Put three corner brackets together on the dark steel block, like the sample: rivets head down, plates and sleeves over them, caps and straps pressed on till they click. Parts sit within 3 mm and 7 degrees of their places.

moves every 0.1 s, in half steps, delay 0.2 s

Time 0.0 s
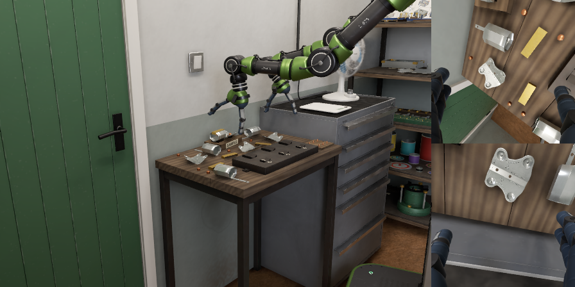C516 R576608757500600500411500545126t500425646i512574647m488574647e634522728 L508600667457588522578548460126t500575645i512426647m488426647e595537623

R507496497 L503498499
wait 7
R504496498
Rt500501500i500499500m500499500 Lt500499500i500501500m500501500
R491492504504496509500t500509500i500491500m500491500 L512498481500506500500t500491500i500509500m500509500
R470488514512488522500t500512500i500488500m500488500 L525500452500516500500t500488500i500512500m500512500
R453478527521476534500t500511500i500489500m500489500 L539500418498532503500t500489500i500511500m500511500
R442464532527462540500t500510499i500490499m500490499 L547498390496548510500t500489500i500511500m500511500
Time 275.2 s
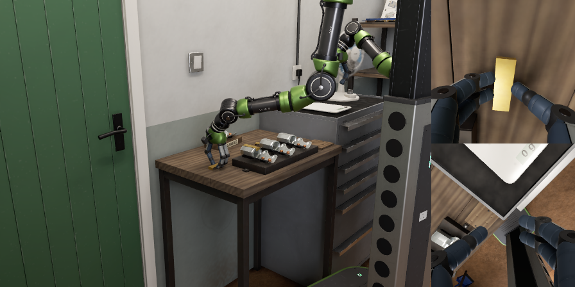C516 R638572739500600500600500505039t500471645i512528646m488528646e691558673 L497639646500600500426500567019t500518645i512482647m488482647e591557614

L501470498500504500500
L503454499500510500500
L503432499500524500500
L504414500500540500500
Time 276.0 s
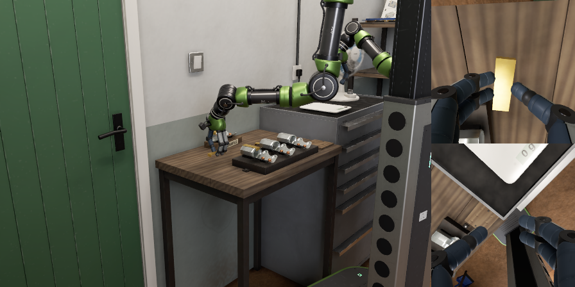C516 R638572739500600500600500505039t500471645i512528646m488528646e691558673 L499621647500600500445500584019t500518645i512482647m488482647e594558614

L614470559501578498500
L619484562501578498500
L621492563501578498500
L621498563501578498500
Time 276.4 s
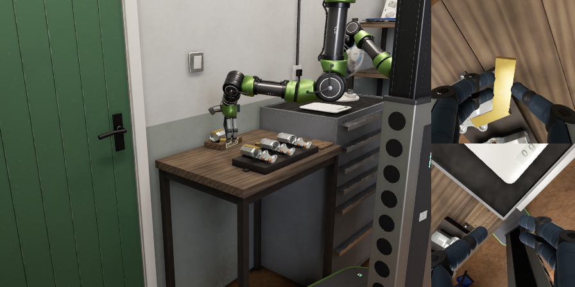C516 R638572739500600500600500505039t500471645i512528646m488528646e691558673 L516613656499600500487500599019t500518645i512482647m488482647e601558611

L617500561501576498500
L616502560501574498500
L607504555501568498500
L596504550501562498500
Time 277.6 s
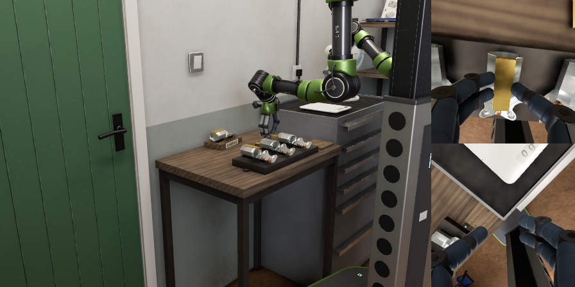C516 R638572739500600500600500505039t500471645i512528646m488528646e691558673 L554616677500600500568500573019t500518645i512482647m488482647e606557606

hold
L501506498500502500500
L501512498
L502518497498502499500
L501516498
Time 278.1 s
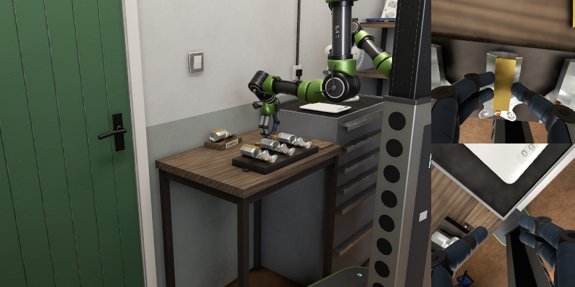C516 R638572739500600500600500505039t500471645i512528646m488528646e691558673 L554618677500600500569500573019t500518645i512482647m488482647e606557606

L501514498
L501510498
L501506498t500496499i500505498m500505498
hold
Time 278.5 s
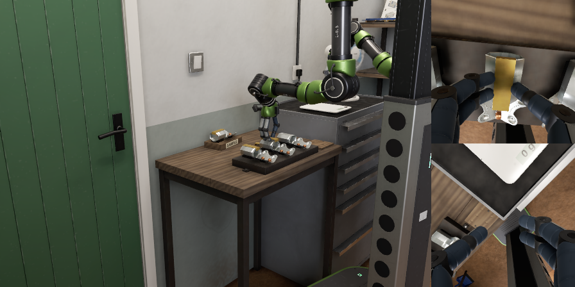C516 R638572739500600500600500505039t500471645i512528646m488528646e691558673 L554620677501600500569500573019t500518645i512482647m488482647e605557606

hold
hold
Lt500498500i500502500m500502500
Lt500499500i500500501m500499500
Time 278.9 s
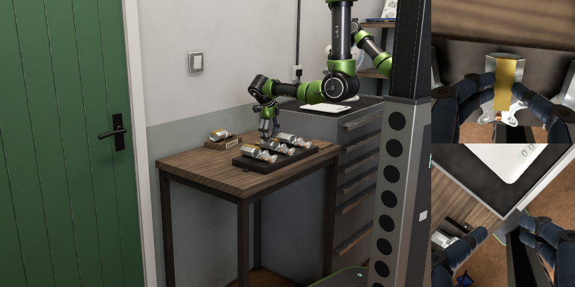C516 R638572739500600500600500505039t500471645i512528646m488528646e691558673 L554621677501600500569500573019t500519646i512483646m488483646e605557606

Lt500501500i500498500m500498500
Lt500503500i500497500m500497500
Lt500504500i500496500m500496500
Lt500505500i500496500m500496500
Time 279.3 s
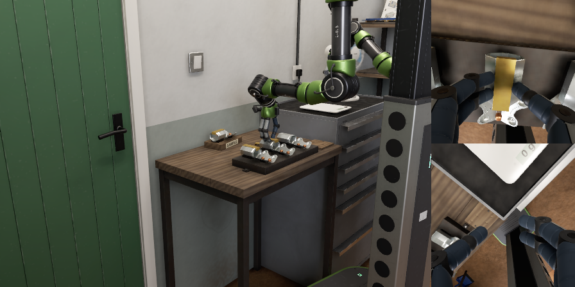C516 R638572739500600500600500505039t500471645i512528646m488528646e691558673 L554621677501600500569500573023t500520646i512481647m488481647e605557606

hold
Lm500498500
Li500499500
hold
L501498498
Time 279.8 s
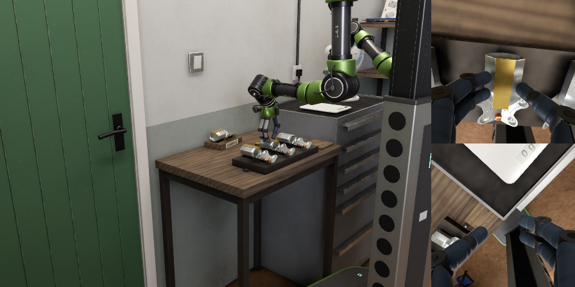C516 R638572739500600500600500505039t500471645i512528646m488528646e691558673 L554621677501600500569500573032t500525646i512477647m488476647e605557606

L501496498
L501492498
L501488498
L501484498
L501484498
L501486498
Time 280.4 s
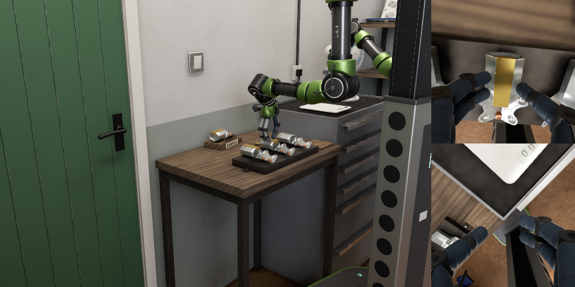C516 R638572739500600500600500505039t500471645i512528646m488528646e691558673 L554619677501600500569500573032t500525646i512477647m488476647e605557606

hold
hold
hold
L491498488
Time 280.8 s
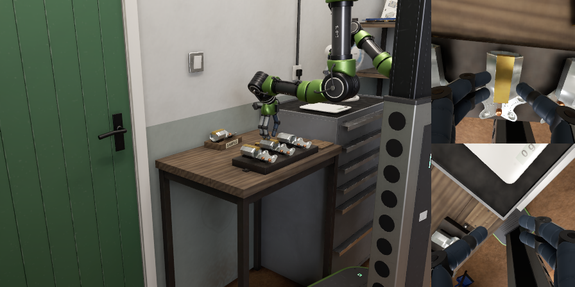C516 R638572739500600500600500505039t500471645i512528646m488528646e691558673 L554618677501600500569500573032t500525646i512477647m488476647e605557606

L482498480501500503500
L478500475
L480504476
L487508483
L494514491
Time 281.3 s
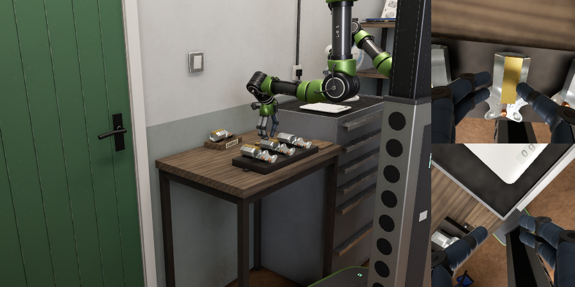C516 R638572739500600500600500505039t500471645i512528646m488528646e691558673 L551618674500600500569500573032t500525646i512477647m488476647e606557607

L498520496
L501524498
L501528498
L499530497
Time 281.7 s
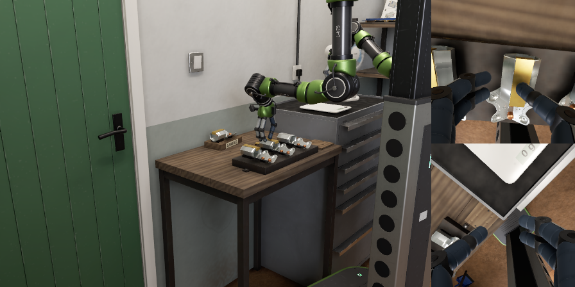C516 R638571739500600500600500505039t500471645i512528646m488528646e691558673 L550619673500600500569500572031t500525645i512477647m488476647e606557607

Lt500502501
Lt500503502
L497526493496500502500
Lt500504503
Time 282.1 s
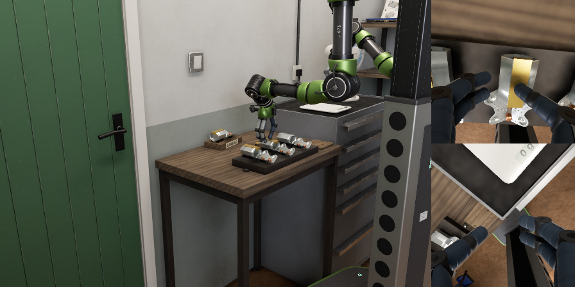C516 R639572739500600500600500505039t500471645i512528646m488528646e691558673 L550620673500600502569498572029t500523644i512477647m488476647e605557607

L499526494
Lt500505504
L499516494
L499498494
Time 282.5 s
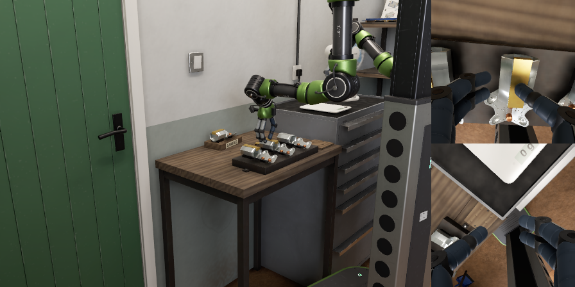C516 R639572739500600500600500505039t500471645i512528646m488528646e691558673 L550620673501600502569498572029t500523644i512477647m488476647e605557607

L499486494t500505504
L501480498
L503474507t500502501
L505470519499496502500t500498498
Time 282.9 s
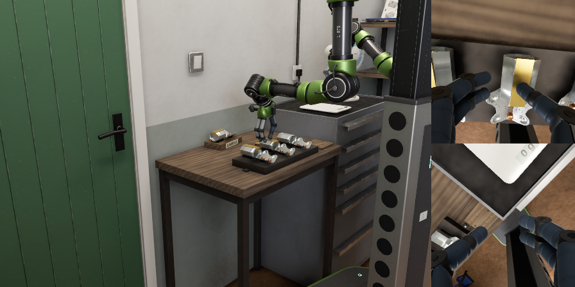C516 R638572739500600500600500505039t500471645i512528646m488528646e690558673 L550619672500600501569499572034t500528648i512477647m488476647e606557607

L506472544500492500500t500497498
L505482571500486500500t500497498
L504490599500482500500
L505496621500478500500
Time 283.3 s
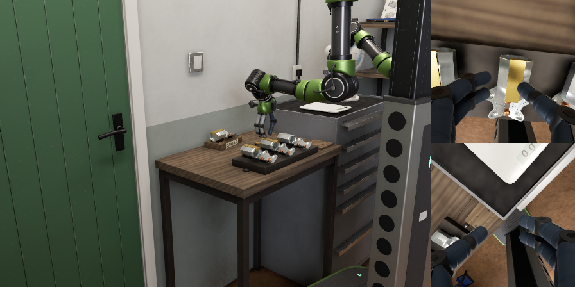C516 R638571739500600500600500505039t500471645i512528646m488528646e691558673 L550614677500600500567500574032t500526646i512477647m488476647e603557608

L507500634500476500500
L508504639502476501500
L508516635503476499500
L509534623503476499500
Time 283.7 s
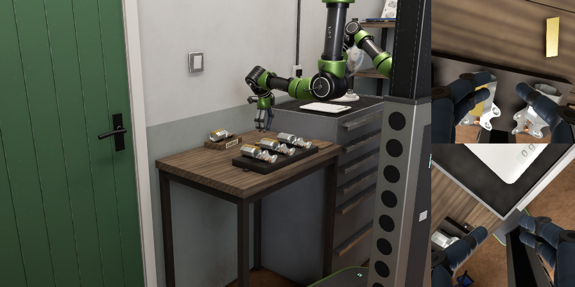C516 R638572739500600500600500505039t500471645i512528646m488528646e691558673 L550614698500600499557501582031t500525646i512477647m488476647e594557618

L506554593503478499500
L503572556502480501500
L501578522502484501500
L500572504502490501500
